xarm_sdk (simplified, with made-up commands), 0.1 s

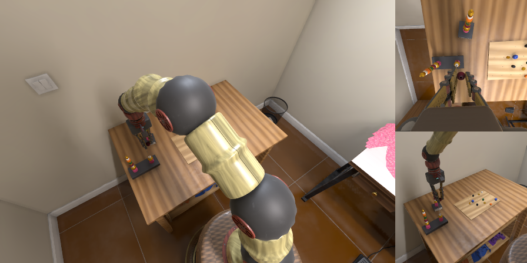R 564 340 219, 0 -1 -100, 38 -93 1, 21. Base. Camera 49 183 977, 57 -11 -81, -18 -98 0
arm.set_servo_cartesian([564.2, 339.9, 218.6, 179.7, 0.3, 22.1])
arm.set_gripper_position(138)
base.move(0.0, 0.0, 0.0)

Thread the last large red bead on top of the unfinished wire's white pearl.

arm.set_servo_cartesian([558.2, 355.1, 216.0, 180.1, 0.2, 22.0])
arm.set_gripper_position(77)
base.move(0.2, -0.1, 0.0)
